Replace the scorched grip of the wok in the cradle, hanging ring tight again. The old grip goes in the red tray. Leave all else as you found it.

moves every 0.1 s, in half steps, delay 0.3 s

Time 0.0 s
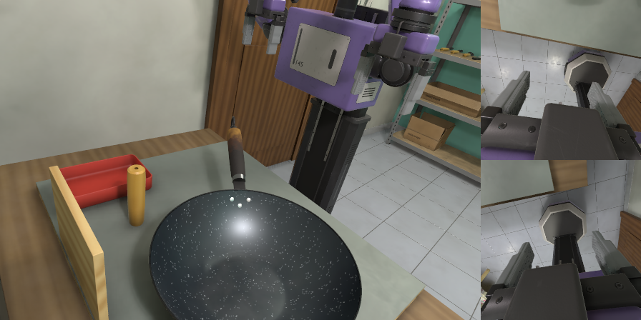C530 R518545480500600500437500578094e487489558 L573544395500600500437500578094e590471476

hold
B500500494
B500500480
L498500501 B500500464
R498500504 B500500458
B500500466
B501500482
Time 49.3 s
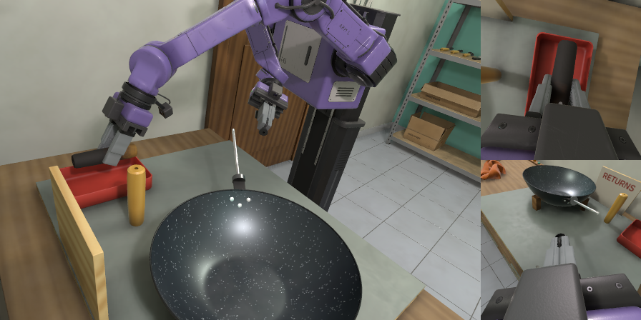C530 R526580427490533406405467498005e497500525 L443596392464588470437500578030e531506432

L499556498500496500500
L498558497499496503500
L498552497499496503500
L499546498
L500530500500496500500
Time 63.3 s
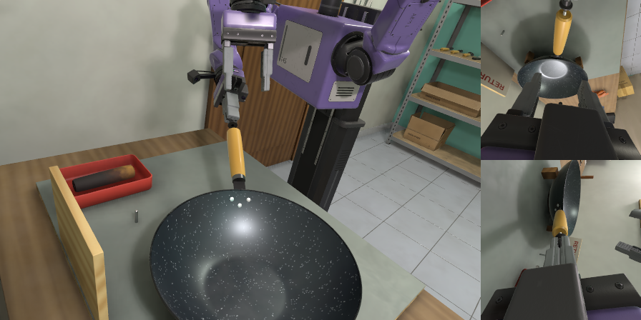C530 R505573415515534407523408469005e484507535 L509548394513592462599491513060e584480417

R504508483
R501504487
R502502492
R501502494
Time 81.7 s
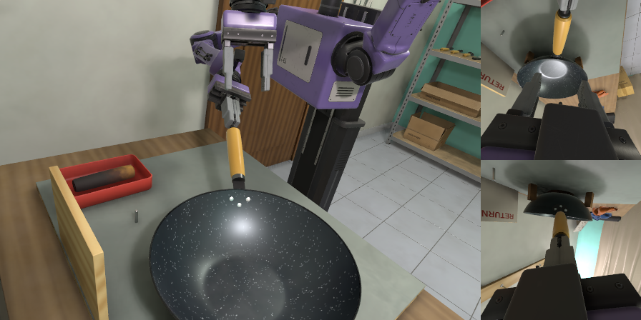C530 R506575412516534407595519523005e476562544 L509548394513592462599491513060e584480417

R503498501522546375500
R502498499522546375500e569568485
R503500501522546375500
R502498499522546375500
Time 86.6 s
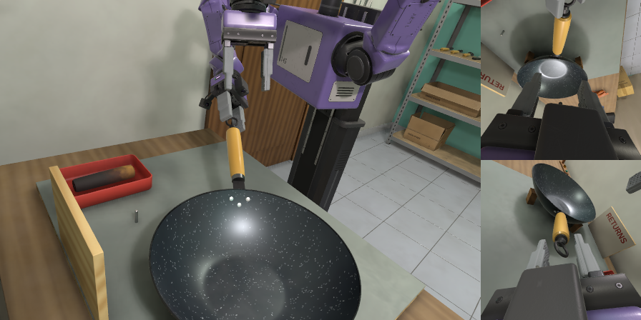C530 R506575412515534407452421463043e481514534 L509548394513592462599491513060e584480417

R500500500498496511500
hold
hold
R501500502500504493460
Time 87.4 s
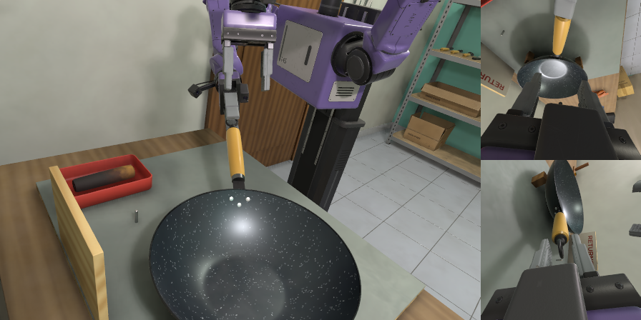C530 R506575412515534407485408464005e484510532 L509548394513592462599491513060e584480417

R500500500520546376500
R500500500522546375500
R500500500522546375500
R500500500522546375500
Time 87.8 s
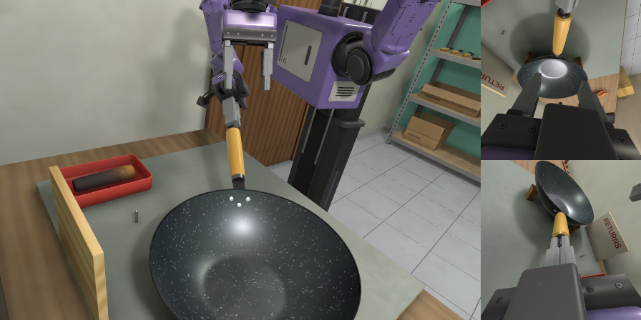C530 R506575412515534407428439466005e480517535 L509548394513592462599491513060e584480417

R500500500522546375500
R501500502522546375500
R501500502522546375500e482552516
R501500502522546375500
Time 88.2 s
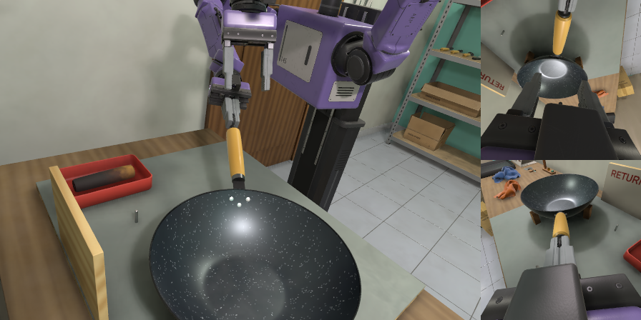C530 R506575412515534407401512489005e476523537 L509548394513592462599491513060e584480417

R501500502522546375500
R501500502520546376500
R503500501520546376500
R501498502520546376500
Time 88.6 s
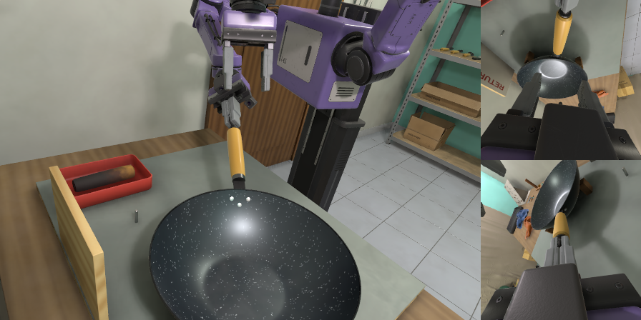C530 R506575412515534407439577519005e473532540 L509548394513592462599491513060e584480417

R500498500521546373500
R500498500521546373500
R500498500519546374500
R500498500520546376500
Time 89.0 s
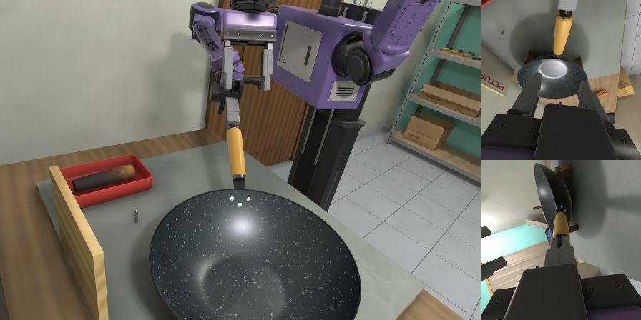C530 R506575412515535407506593536005e472540541 L509548394513592462599491513060e584480417

R500500500520546376500
R500498500520546376500
R500500500520546376500
R500498500520546376500e548592498
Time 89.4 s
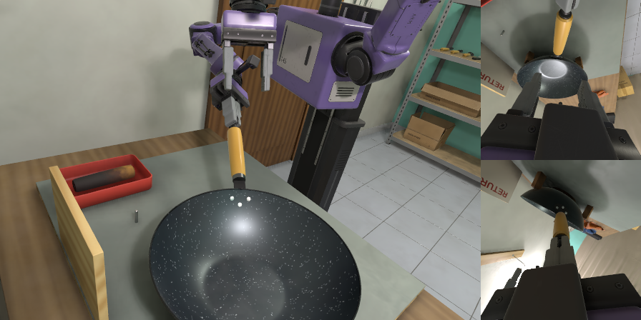C530 R506575412515535407583546531005e475558543 L509548394513592462599491513060e584480417

R500500500519546374500
R502500499521546373500
R502498499521546373500
R502498499520546376500
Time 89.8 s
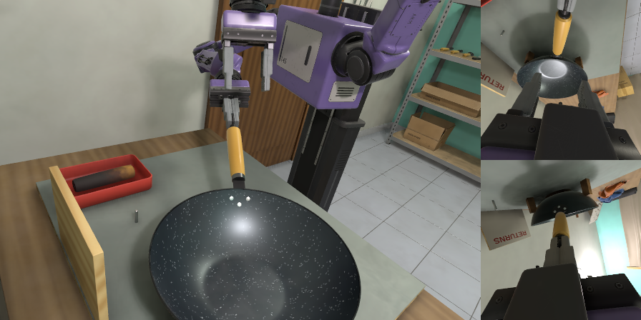C530 R506575412515535407596472505005e482574543 L509548394513592462599491513060e584480417

R502498499520546376500
R502498499520546376500e580558480
R500500500519544381500
R500500500513530416500
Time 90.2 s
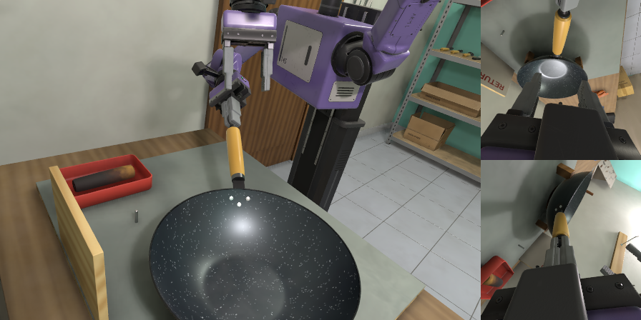C530 R506575412515534407546415476005e493586541 L509548394513592462599491513060e584480417

R500500500506516458500
hold
hold
hold
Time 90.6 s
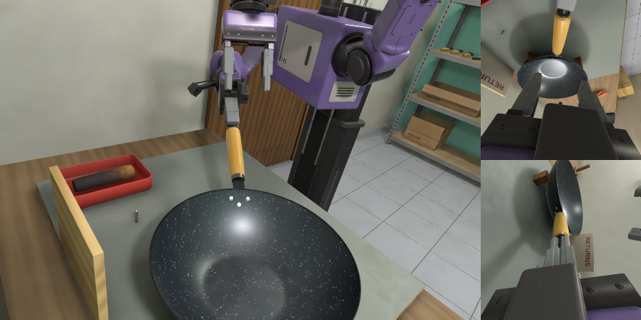C530 R506575412515534407489407464005e503592538 L509548394513592462599491513060e584480417

R500500500500500500500
hold
R500500500499498503538
R500500500498496508500
R500500500494488535500
R500500500487474572500
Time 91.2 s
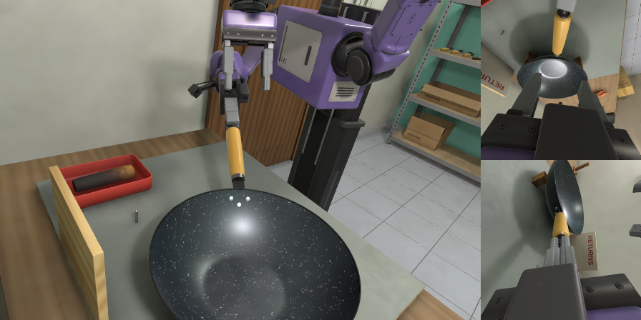C530 R506575412515534407489407464019e503592538 L509548394513592462599491513060e584480417

R500498500481462604500
R500500500477456621500
R498500501478454625500e431444515
R501500502478452625500
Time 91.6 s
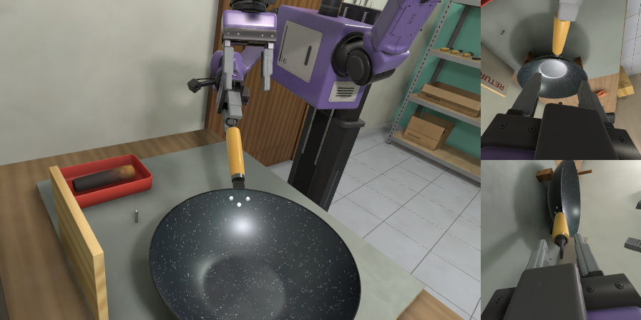C530 R506575412515534407526408471043e497588540 L509548394513592462599491513060e584480417

R501498502478452625500
R500500500478454625500
R498500501478454625500
R498500501478454625500e454418503
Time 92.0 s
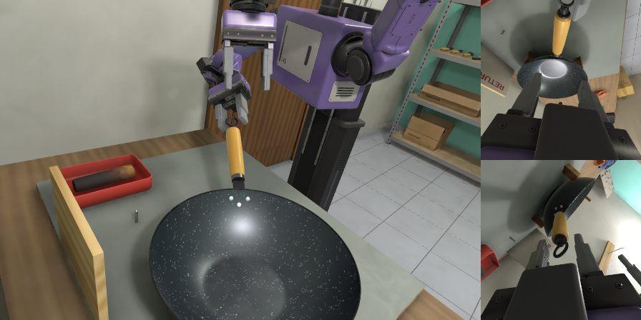C530 R506575412515534407588453497043e485578543 L509548394513592462599491513060e584480417

R499500503478454625500
R501500502478454625500
R501500502478454625500
R500498500481454626500
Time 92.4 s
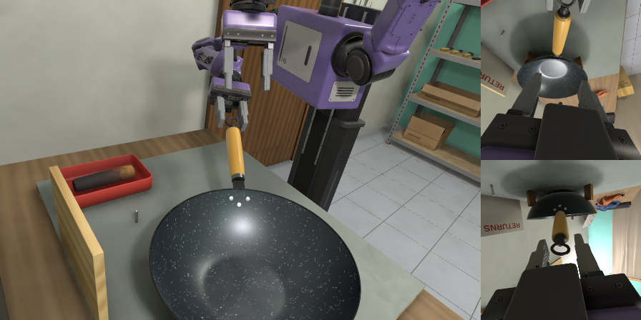C530 R506575412515534407593528525043e476564544 L509548394513592462599491513060e584480417

R500500500481454626500
R500500500481454626500e495414489
R501500502480454624500
R501500502480454624500
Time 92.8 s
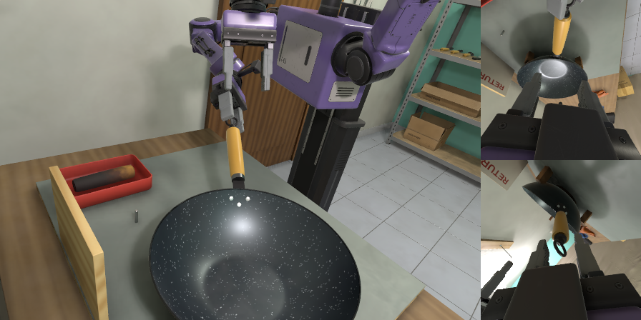C530 R506575412515534407537585537043e473547542 L509548394513592462599491513060e584480417

R501500502478452625500
R500500500478452625500
R500500500478454625500
R500500500480456624500
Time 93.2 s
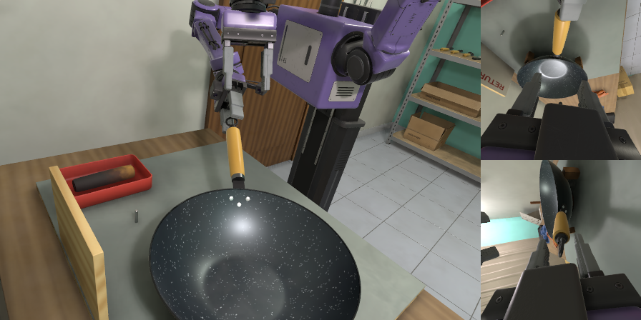C530 R506575412515534407457587525043e473535540 L509548394513592462599491513060e584480417

R500500500480456624500
R500498500480454624500
R500500500478454625500
R500500500478454625500e517464489
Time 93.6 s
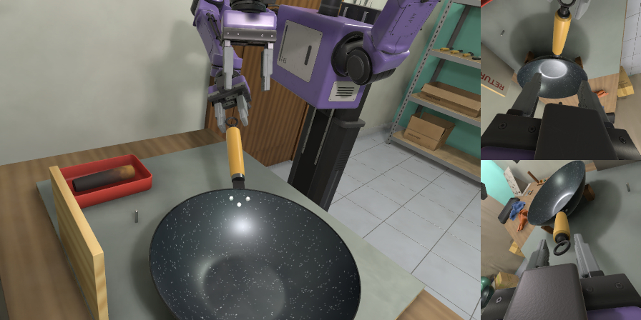C530 R506575412515534407405532496043e475526538 L509548394513592462599491513060e584480417

R500500500478454625500
R500498500480454624500
R500500500478454625500
R501500502478454625500
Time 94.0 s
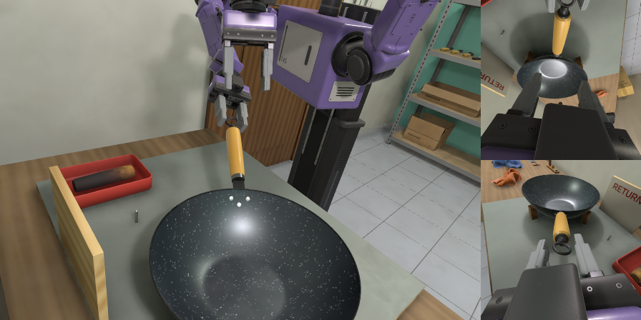C530 R506575412515534407415456470043e478519536 L509548394513592462599491513060e584480417

R501500502482464602500e530460483
R501500502489478561500
R500500500
hold
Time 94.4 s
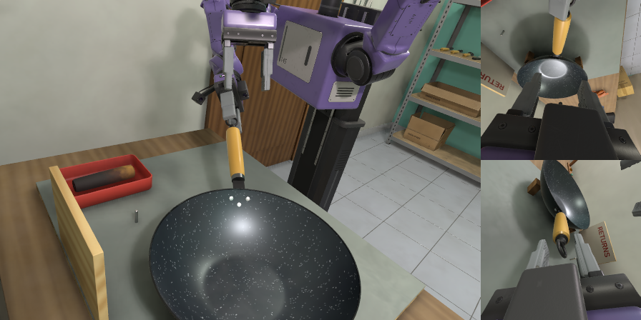C530 R506575412515534407478410463043e484511532 L509548394513592462599491513060e584480417

hold
hold
R500498500502502492460
R498498501504508481460
R498498501511520446462
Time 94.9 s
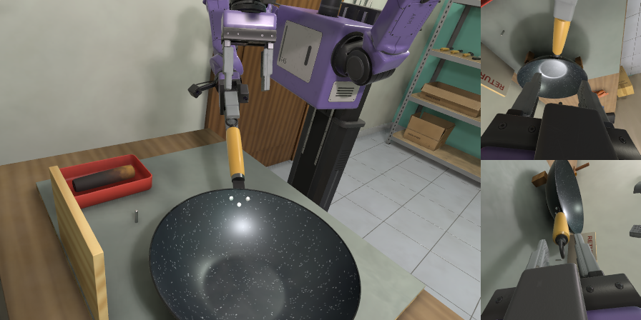C530 R506575412515534407489407464043e484510532 L509548394513592462599491513060e584480417

R498500501516534409500
R498498501520544383500
R498500501520546376500
R500500500522546375500
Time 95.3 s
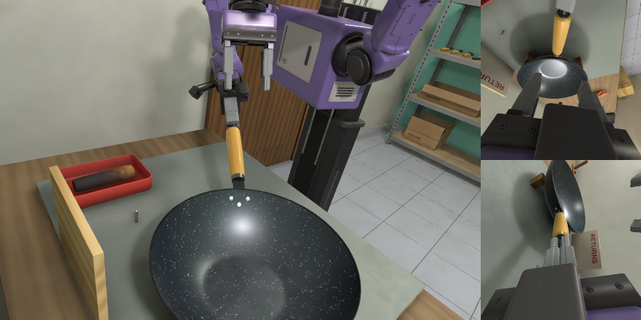C530 R506575412515534407469413462005e482513533 L509548394513592462599491513060e584480417

R501500502522546375500
R501500502522546375500
R501500502522546375500
R501500502522546375500
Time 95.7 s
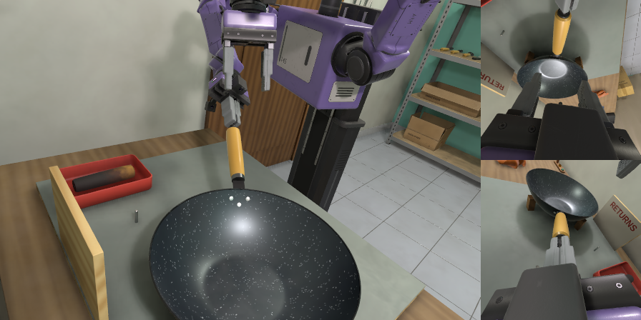C530 R506575412515534407411465472005e478520536 L509548394513592462599491513060e584480417

R501498502522546375500
R501498502522546375500e485548514
R501498502522546375500
R501498502521546373500
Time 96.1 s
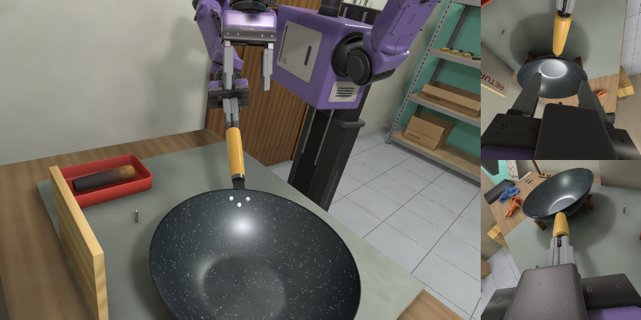C530 R506575412515534407405532496005e476525538 L509548394513592462599491513060e584480417

R501498502521546373500
R501498502520546376500
R500498500520546376500
R500498500520546376500
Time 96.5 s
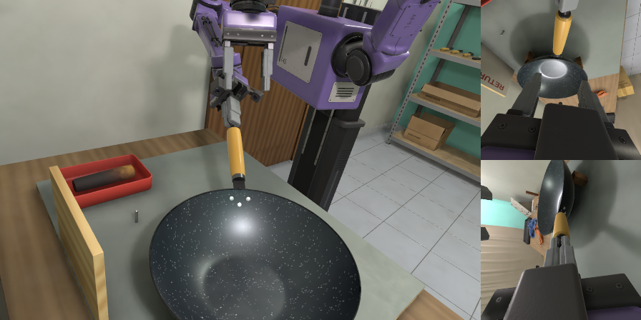C530 R506575412515535407467590528005e473536540 L509548394513592462599491513060e584480417

R500498500519546374500e509598513
R498500501519546374500
R498500501519546374500
R500498500520546376500
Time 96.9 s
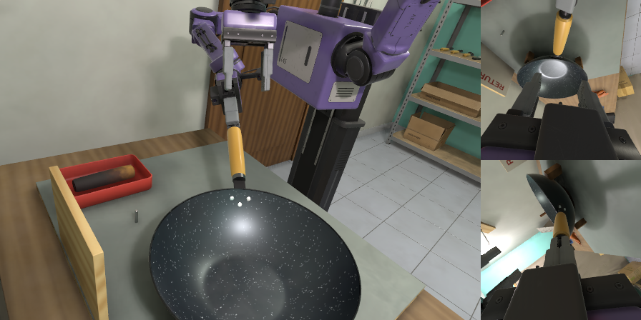C530 R506575412515535407546580538005e473549542 L509548394513592462599491513060e584480417

R501498502520546376500e540596500
R501498502520546376500
R501500502521546373500
R500498500521546373500
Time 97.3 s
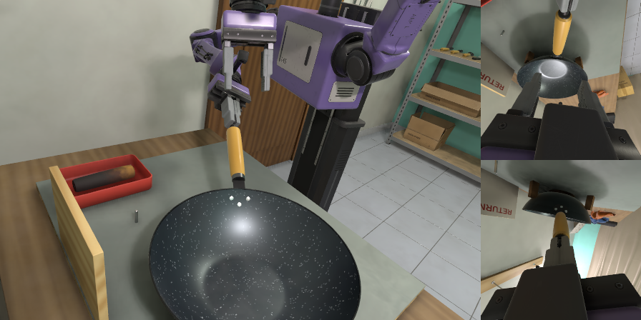C530 R506575412515535408596519523005e478566543 L509548394513592462599491513060e584480417

R500498500521546373500
R502498499522546375500e571568485
R502498499522548375500
R502500499520548376500
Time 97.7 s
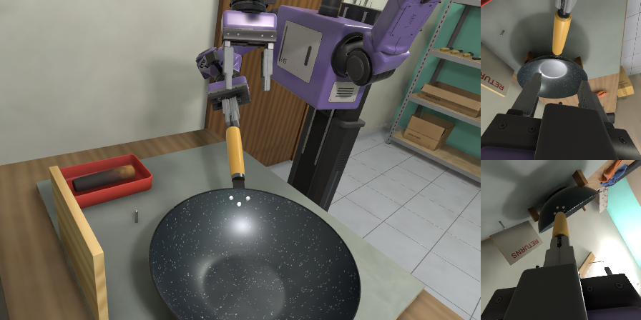C530 R506575412516535408583444493005e487580542 L509548394513592462599491513060e584480417

R500500500520546378500e566542484
R500500500518540391500e545526488
R500500500515534408500e520512494
R500500500511526431500
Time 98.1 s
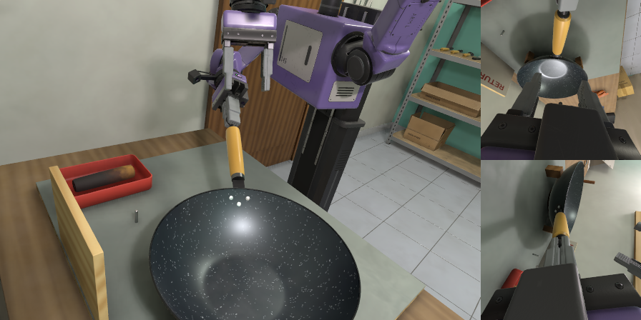C530 R506575412515535408517407468005e500590539 L509548394513592462599491513060e584480417

R500500500508518450500e503502501
R500500500506512468500
hold
hold
